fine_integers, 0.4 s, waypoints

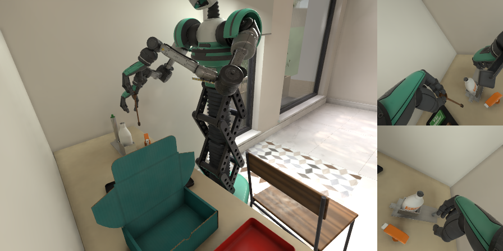R 466 -181 208, 0 0 -100, 94 -35 0, 24, tips 15 29 124, 21 68 125, 4 68 125, -13 69 122, -28 71 110. L 505 -2 351, 8 -4 -100, -83 54 -9, 3, tips 15 -36 124, 22 -53 126, 4 -55 125, -12 -49 122, -27 -50 109. Base. Camera 847 852 571, -54 -73 -42, -78 62 -7
46621,-18099,20786,-25769,-17970,44,2422,1505,2879,12360,2074,6784,12494,443,6817,12487,-1271,6936,12189,-2793,7070,10968,50485,-163,35090,-14730,27128,-1220,286,1476,-3634,12408,2157,-5331,12552,424,-5509,12522,-1247,-4878,12185,-2713,-5035,10930,0,0,0

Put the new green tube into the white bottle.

55330,-26736,21861,-27665,-16168,-630,2784,1526,2543,12385,2076,6872,12545,440,6752,12461,-1275,6972,12190,-2786,7038,10967,45968,11763,33961,-17151,25553,-1068,4,1666,-4883,12011,2021,-4530,12254,453,-5094,12334,-1248,-4873,12186,-2706,-5032,10930,-6,-10,-1
